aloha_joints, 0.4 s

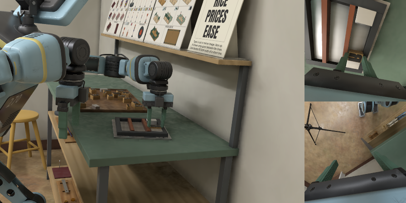R joints 141 71 -91 131 -75 98 -119, 380 -305 118, 0 0 -100, 0 100 0, 110. L joints 119 15 -80 71 83 -97 -24, 608 79 39, 0 0 -100, 98 19 0, 41. Torso joints 319. Base. Camera 625 -1198 410, -3 98 -22, 100 5 8
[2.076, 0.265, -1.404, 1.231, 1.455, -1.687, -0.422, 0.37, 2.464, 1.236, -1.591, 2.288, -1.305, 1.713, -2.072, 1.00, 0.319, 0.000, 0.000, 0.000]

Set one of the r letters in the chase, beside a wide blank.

[2.075, 0.267, -1.404, 1.237, 1.454, -1.687, -0.419, 0.51, 2.464, 1.237, -1.590, 2.289, -1.304, 1.713, -2.071, 1.00, 0.319, 0.000, 0.000, 0.000]
